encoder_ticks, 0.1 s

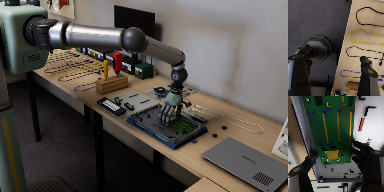R joints 96 63 -125 68 -63 19 -83, 505 -555 816, -2 10 -99, -100 -1 2, 93, tips 0 -58 144, 23 54 147, 0 53 147, -23 53 147. L joints 139 78 -137 134 -85 7 -38, 357 377 965, 0 0 -100, 100 0 0, 126, tips 0 76 145, 23 -74 147, 0 -74 147, -23 -74 147. Torso joints 728. Base. Camera -550 -1315 1532, 68 60 -42, 68 -74 2
3141,2767,621,2825,1331,2267,1103,93,0,-58,144,23,54,147,0,53,147,-23,53,147,3630,2939,490,3576,1084,2127,1619,126,0,76,145,23,-74,147,0,-74,147,-23,-74,147,728,0,0,2048

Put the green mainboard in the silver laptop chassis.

3145,2784,625,2848,1339,2249,1108,95,0,-58,144,23,56,147,0,54,147,-23,54,146,3630,2939,490,3577,1084,2127,1620,126,0,76,145,23,-74,147,0,-74,147,-23,-74,147,728,0,0,2048
